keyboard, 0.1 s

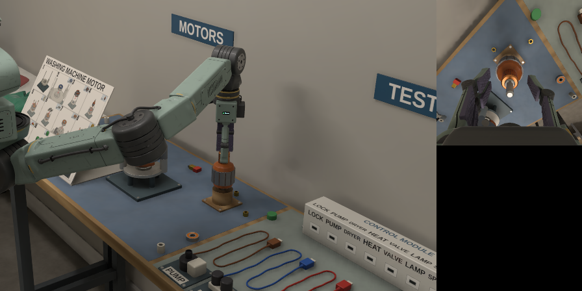R 40 638 1495, 0 100 0, -2 0 -100, 67. Base. Camera 791, 1 38 92, 100 -4 0

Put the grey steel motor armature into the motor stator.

> f2 x21
